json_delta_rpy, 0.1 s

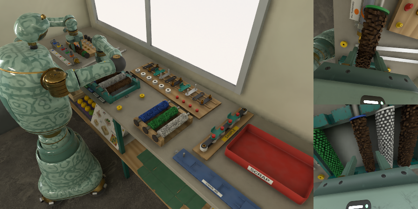R 463 -2 95, 0 0 -100, 0 -100 0, 57. L 449 340 133, -1 0 -100, 100 3 -1, 47. Base. Camera -142 -1180 888, 51 56 -66, 73 -68 -2

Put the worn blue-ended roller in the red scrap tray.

{"right": {"position": {"x": 0.5, "y": -0.6, "z": -4.9}}, "left": {"grip": 0.28}}
